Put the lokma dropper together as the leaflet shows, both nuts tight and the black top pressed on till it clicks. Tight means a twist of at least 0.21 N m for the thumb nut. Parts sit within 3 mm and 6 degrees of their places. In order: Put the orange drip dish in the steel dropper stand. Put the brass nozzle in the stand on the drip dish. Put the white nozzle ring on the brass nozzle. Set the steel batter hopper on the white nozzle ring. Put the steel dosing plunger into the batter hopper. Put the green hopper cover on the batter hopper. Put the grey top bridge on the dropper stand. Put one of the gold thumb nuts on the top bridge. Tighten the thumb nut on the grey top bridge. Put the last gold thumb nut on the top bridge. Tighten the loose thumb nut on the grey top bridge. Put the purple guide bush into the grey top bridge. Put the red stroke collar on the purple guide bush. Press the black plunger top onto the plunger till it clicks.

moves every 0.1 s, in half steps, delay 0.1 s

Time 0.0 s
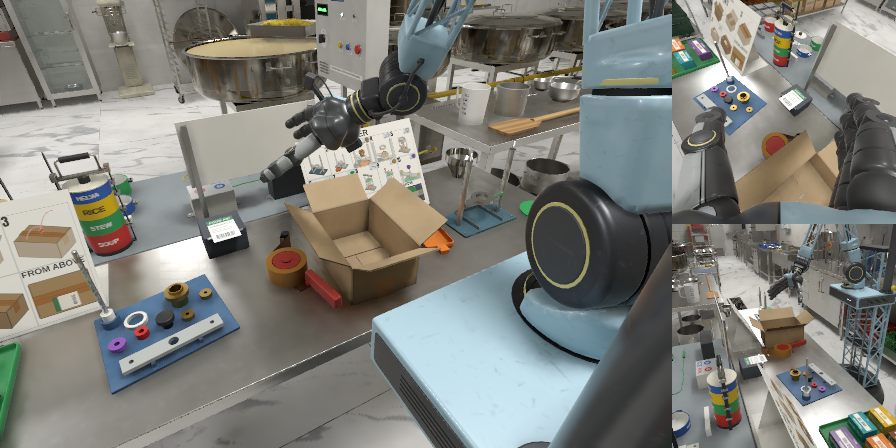C535 R470576432420554527527491596152t500408676i530590678m500590678r470590678e562441364

hold
Ri500503499r500503499
Ri500513494r500513494
Ri500520490r500520490
Ri500527483r500527483
Ri500521485r500521485
Ri500514489r500514489
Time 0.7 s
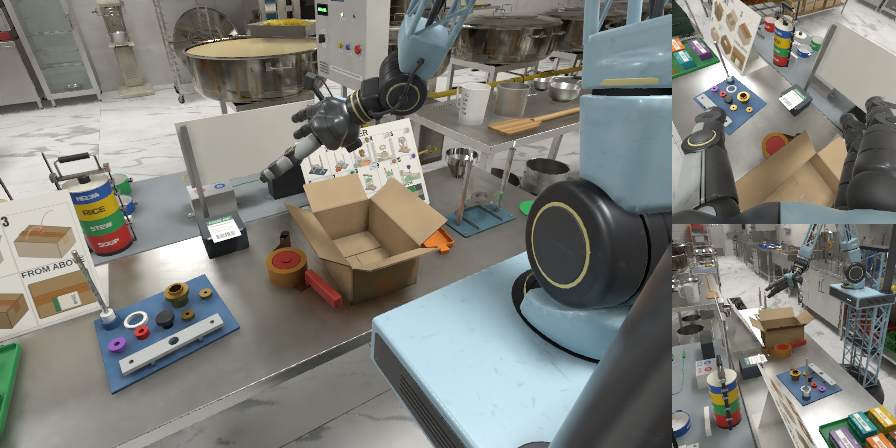C535 R470576432420554527527491596152t500407676i530618663m500590678r470618663e562441364

Ri500507494r500507494
hold
hold
R507498502498500499500t500504500m500497500
R517494504497502495500t500507500m500493500
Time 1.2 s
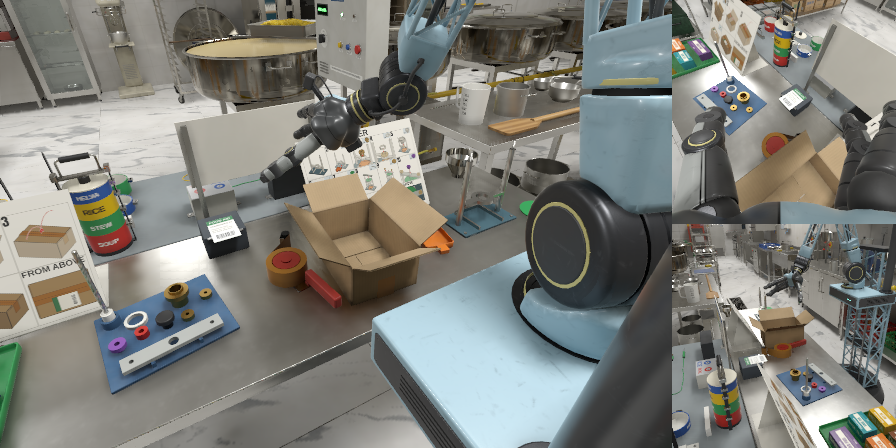C535 R470576432420554527527492596152t500408676i530624657m500589678r470624657e562441364

R531490507494502491500t500510500m500490500
R539486509491504490500t500510499m500490499
R547486513490504486500t500509499m500490499
R551486516490506484500t500508500m500490500
R558486517489508480500t500507500m500490500
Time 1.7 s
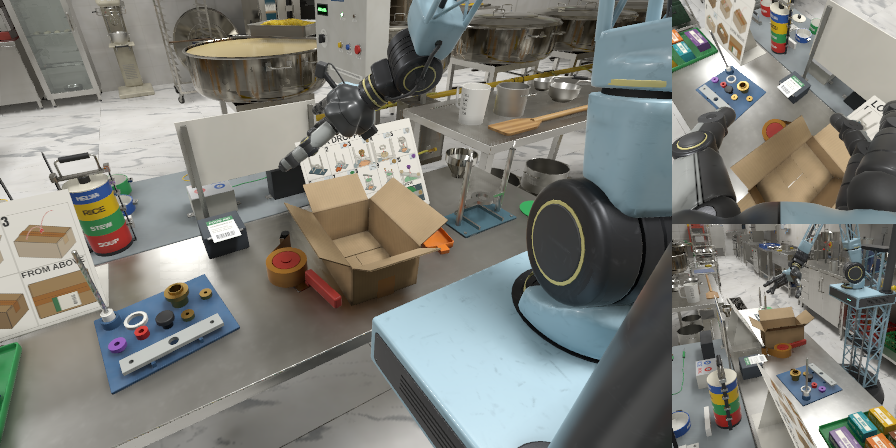C535 R481573435427564525530496595127t500423676i530625657m500573678r470625657e565438354

R564486519487508479500t500506500m500489500
R571486522488510476500t500507500m500489500
R576488523490512476500t500507500m500489500
R580488524489514474500t500508499m500489500
R584492525491516471500t500509500m500489500
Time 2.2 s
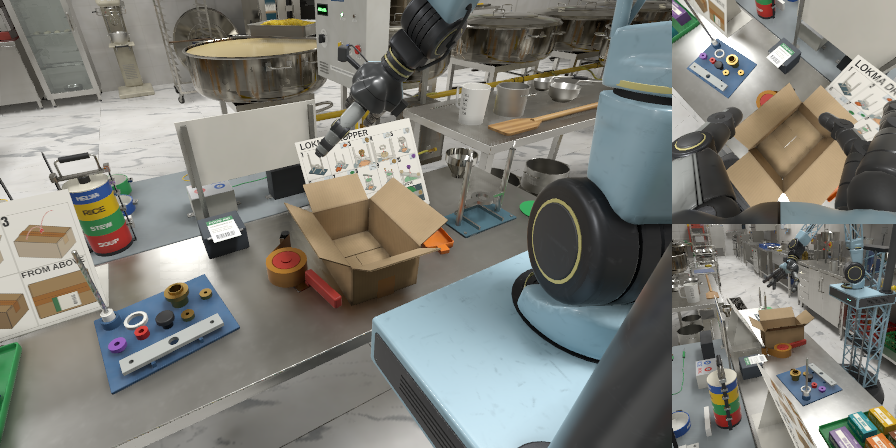C535 R498571439442578524538500593103t500431676i530625657m500558678r470625657e567437345

R588496530493518471500t500509500m500489500
R592500531495520470500t500509500m500489500
R594502532499522469500t500509500m500488500
R596508532501524469500t500509500m500488500
R596516532505526472500t500509500m500490500
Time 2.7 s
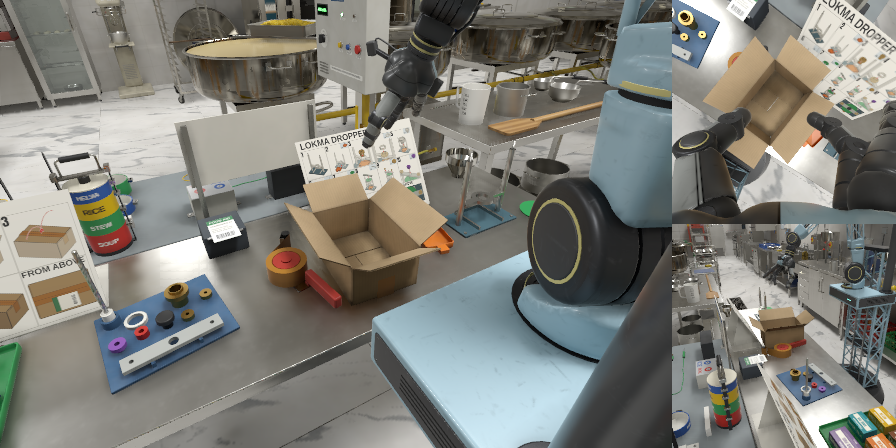C535 R524570447469591528553493584074t500444676i530625657m500541678r470625657e567436340

R599524533508526473500t500510500m500495500
R596528532511524477500t500511500m500497500
R590532529514522482500t500511500
R583538527515522486500t500512500
R576540525514520490500t500503499i500499501m500493499r500499501
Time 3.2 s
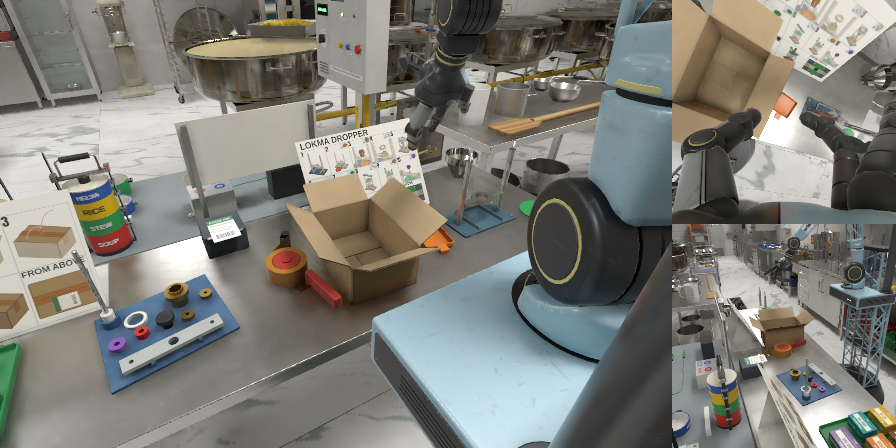C535 R550577456493592540568475569052t500458676i530625657m500533678r470625657e568436343

R567542523513516495500t500501500i500501500m500499500r500501500
R558540519512512497500t500502500m500501500
R546536511510510500500t500504499i500499501m500497499r500499501
R535530508508508500500t500510498i500495504m500487497r500495504
R531528507506506501500t500502500i500500499m500502500r500500499
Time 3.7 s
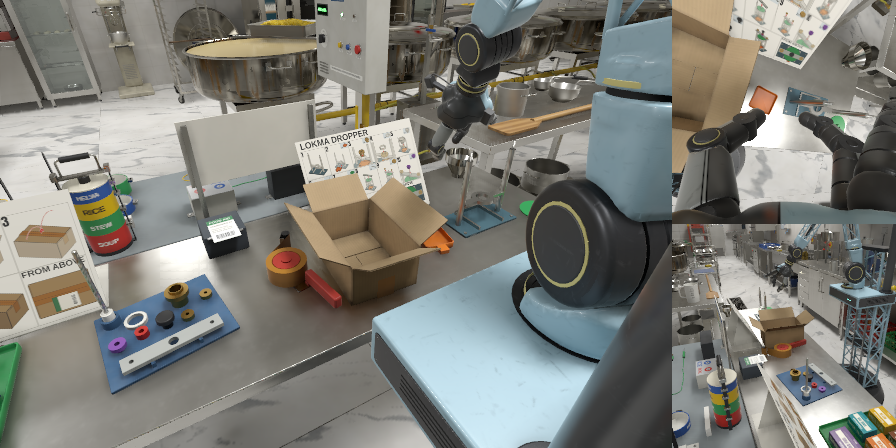C535 R565587461501587549575466557042t500464676i530623658m500529677r470623658e568438352

R531528509507506502500t500500501i500504496r500504496
R538536511507508504500i500503497r500503497
R549556515506508509500e490520570
R555576513506510515500i500503497r500503497e503532596
R550586510502510518500i500506494r500506494e517538603
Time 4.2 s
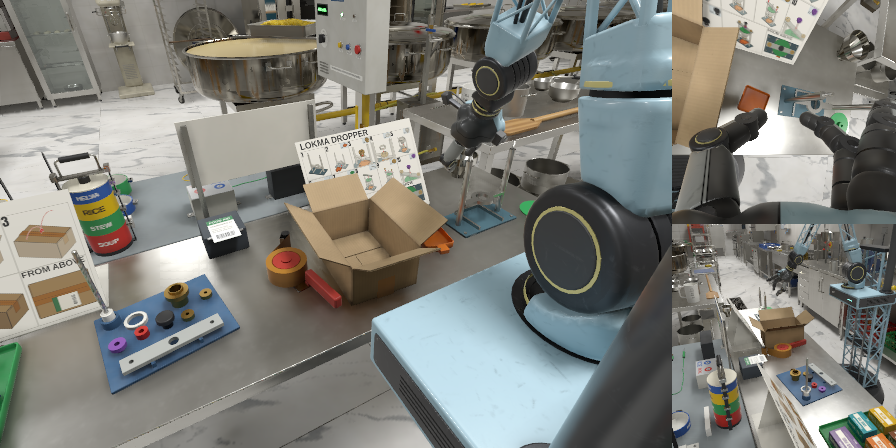C535 R575599464500584554580468550044t500465676i530618663m500532678r470618663e565441364

R540584505498510519500e531542600
R528584497495508520500e541544593
R519584493490508519500e548546585
R510580489486508518500e547544575
R501572487485508514500e544540563
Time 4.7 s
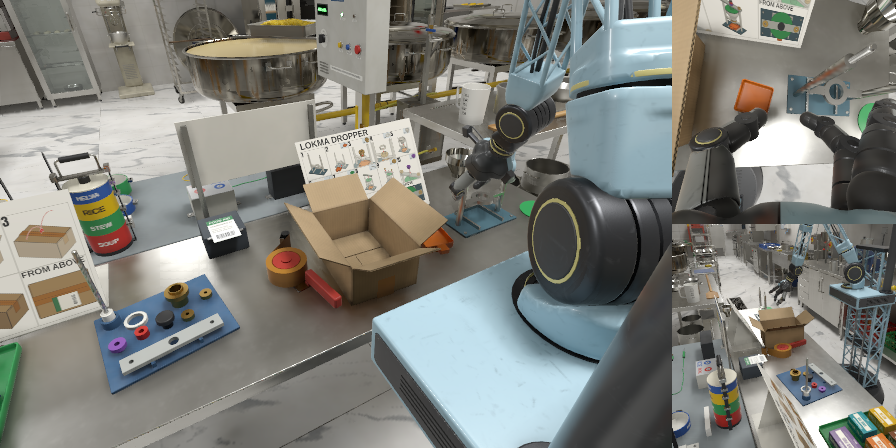C535 R583624463489587549589487544044t500465676i530619662m500532678r470619662e576455394

R494564485484506512500e540538552
R492558483484506510500
R491548482485506508500
R489540482487504507500
R488532486489504505500
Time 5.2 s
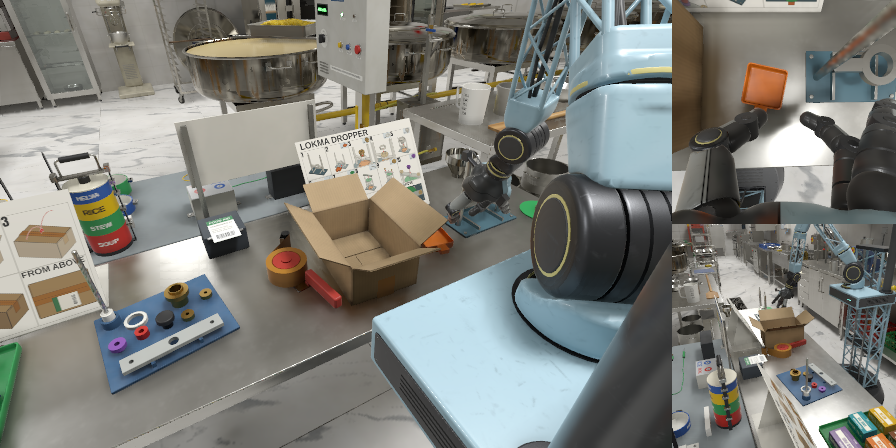C535 R581639459483591538592500539044t500465676i530619662m500532678r470619662e585464405

R491526490491504504500
R492518492493502504500
R497510495
hold
hold
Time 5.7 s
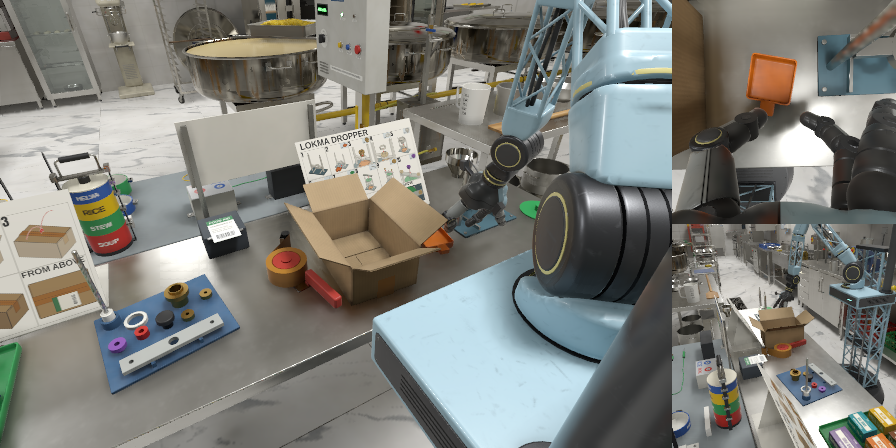C535 R579643457482592534593505537044t500465676i530619662m500532678r470619662e588466407

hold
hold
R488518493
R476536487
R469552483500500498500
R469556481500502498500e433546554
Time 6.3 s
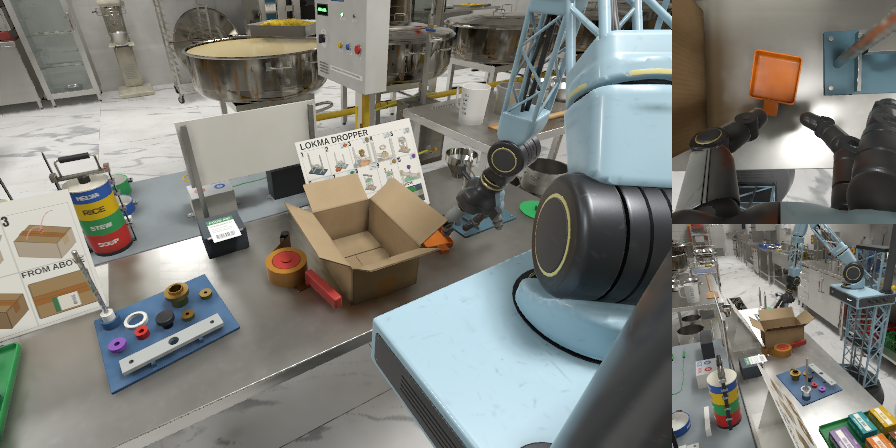C535 R576648455482592533593505538044t500465676i530619662m500532678r470619662e581471414

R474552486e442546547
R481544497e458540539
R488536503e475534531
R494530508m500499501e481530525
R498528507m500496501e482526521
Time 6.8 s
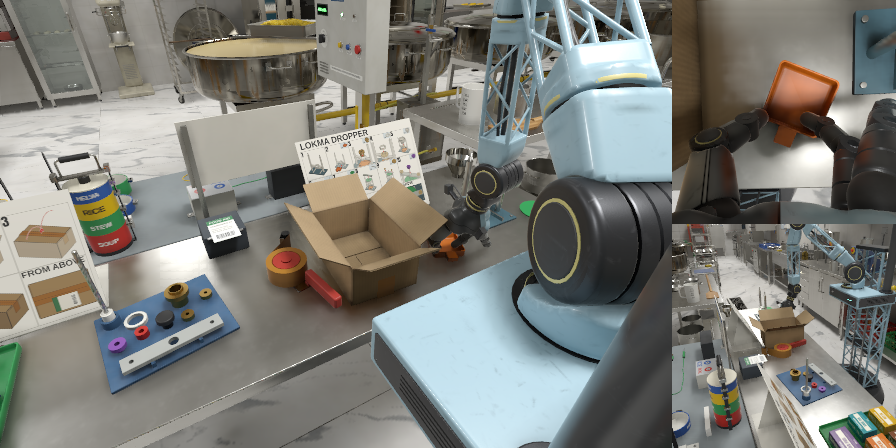C535 R571658453482593533593505537042t500467675i530619662m500532678r470619662e573479422

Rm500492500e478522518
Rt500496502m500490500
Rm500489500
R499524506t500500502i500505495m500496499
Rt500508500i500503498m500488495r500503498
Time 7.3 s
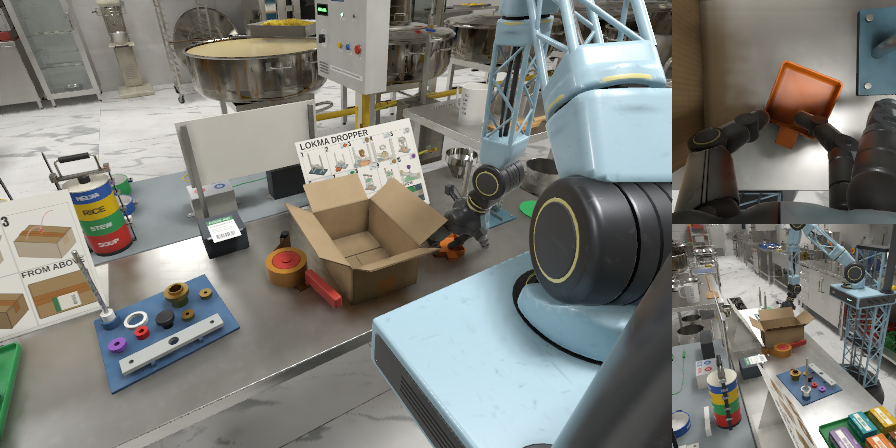C535 R570659453480592533592507537031t500468673i530619662m500522678r470619662e576480423

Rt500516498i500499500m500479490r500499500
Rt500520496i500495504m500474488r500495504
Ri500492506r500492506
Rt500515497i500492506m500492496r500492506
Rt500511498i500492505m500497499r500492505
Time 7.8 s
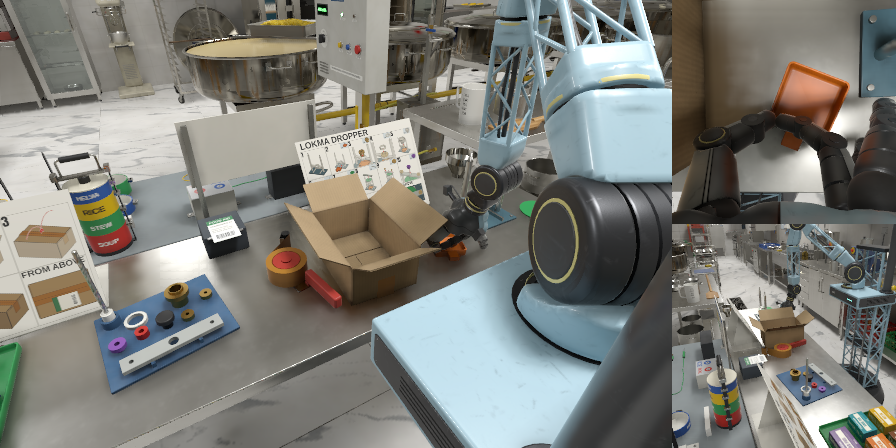C535 R569659454480592533592507538000t500478671i530614666m500497667r470614666e575480423

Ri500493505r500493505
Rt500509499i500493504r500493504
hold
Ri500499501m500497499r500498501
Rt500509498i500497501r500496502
